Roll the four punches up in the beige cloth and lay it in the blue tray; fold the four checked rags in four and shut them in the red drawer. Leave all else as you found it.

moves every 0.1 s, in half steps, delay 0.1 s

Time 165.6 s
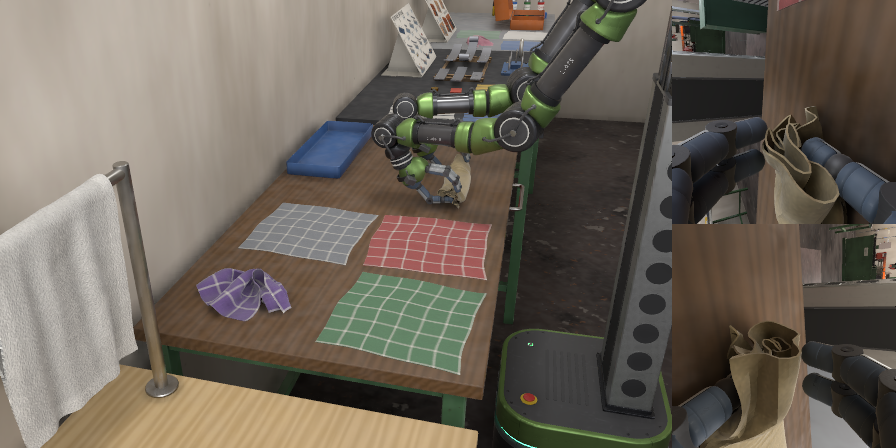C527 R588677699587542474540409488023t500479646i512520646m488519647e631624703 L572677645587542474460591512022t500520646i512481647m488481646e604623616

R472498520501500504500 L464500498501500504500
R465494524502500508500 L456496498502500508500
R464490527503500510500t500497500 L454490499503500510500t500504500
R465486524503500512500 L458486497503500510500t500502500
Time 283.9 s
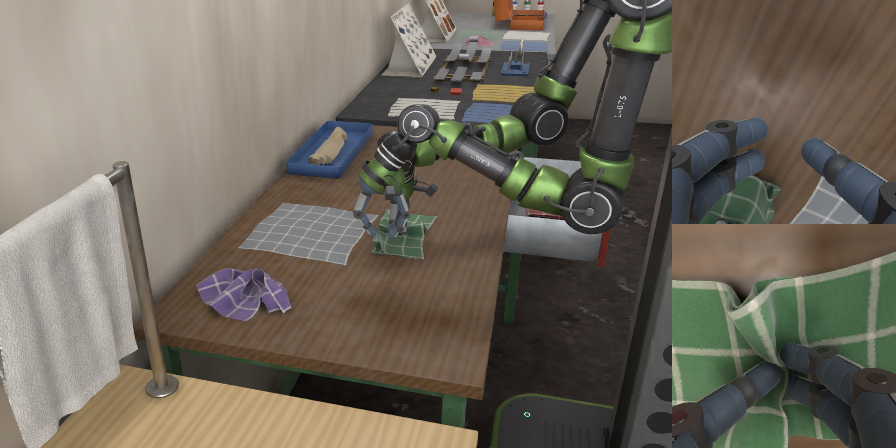C527 R535682604500600500471500404000t500489645i512506647m488505647e613616609 L520653548500600500400500495022t500520646i512481647m488481647e613624515

R504480501496492501500
R505470503496488501500
R503460503496486501500
R503456503496484501500
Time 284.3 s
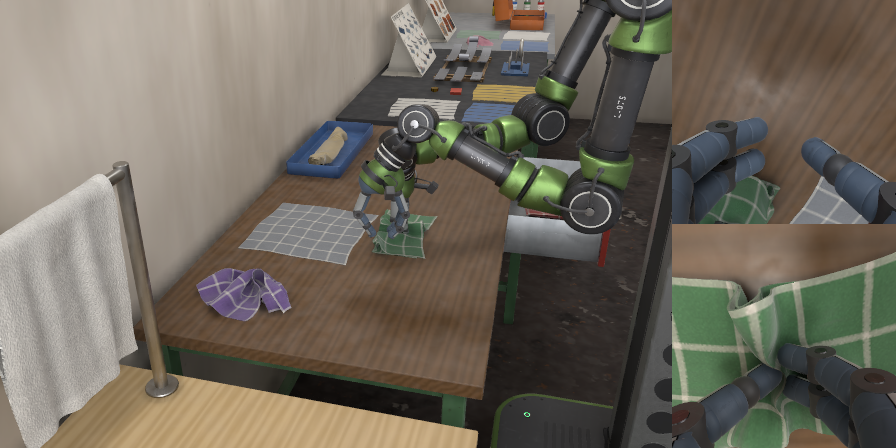C527 R535680604500600499475499403000t500490645i512505646m488505647e615617609 L520653548500600500400500495022t500520646i512481647m488481647e613624515

R503452503496482501500
R504450507496480501500
R507444508498478501500
R508440512499476502500
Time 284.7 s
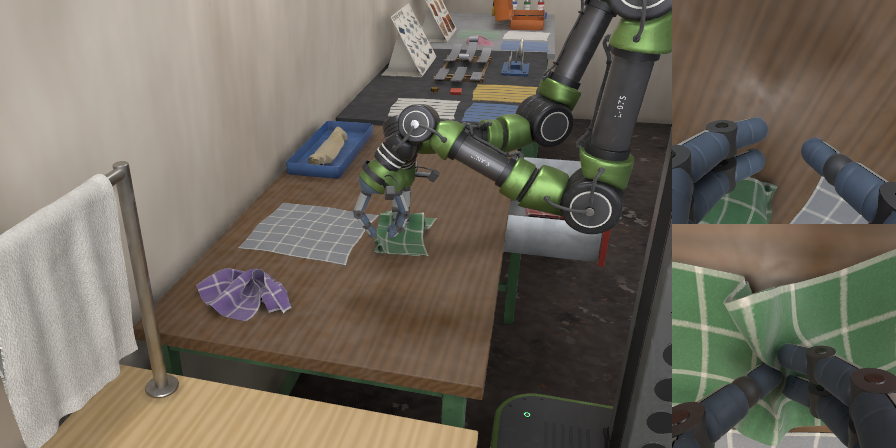C527 R536673604499600497483497401000t500490645i512505646m488505647e617618610 L520653548500600500400500495022t500520646i512481647m488481647e613624515

R511436515499476502500
R514436519499476502500
R517436520498476501500
R520438523500476500500
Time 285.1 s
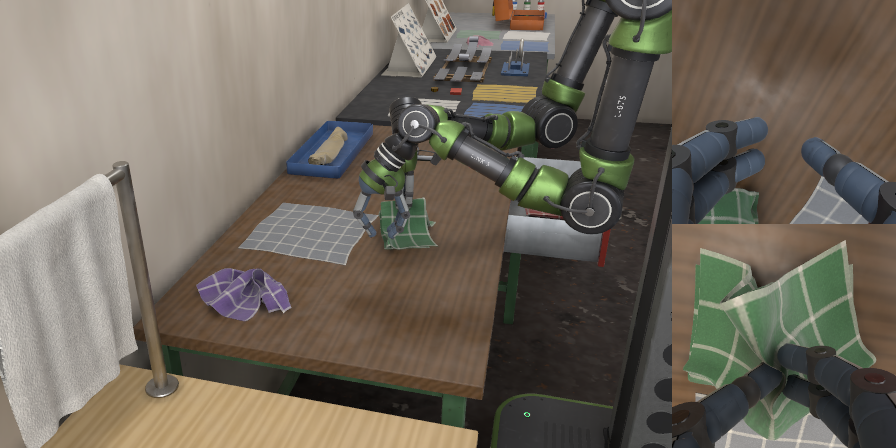C527 R537664606499600496496496400000t500490645i512505646m488505647e620619611 L520653548500600500400500495022t500520646i512481647m488481647e613624515

R523438527500480500500
R527440534502482501500
R534440542502484501500
R538442549502484501500
